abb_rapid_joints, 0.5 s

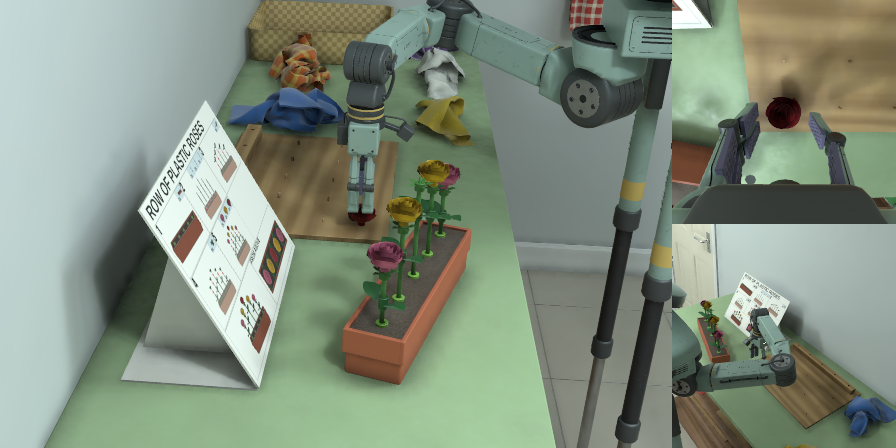R joints 45 99 -85 117 -80 90 -106, 644 104 69, 0 0 -100, -3 -100 0, 64. Torso joints 610. Base. Camera 603 1711 806, 5 -89 -44, -100 -7 3
MoveAbsJ [45.3,99.0,-85.1,117.2,-79.9,90.3,-105.8], vmax, fine, tool0;
g_MoveTo 64.2;
Set_torso [609.8];
Set_base [0.0,0.0,0.0];

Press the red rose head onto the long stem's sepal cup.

MoveAbsJ [45.2,97.0,-88.6,118.0,-83.3,88.0,-105.4], vmax, fine, tool0;
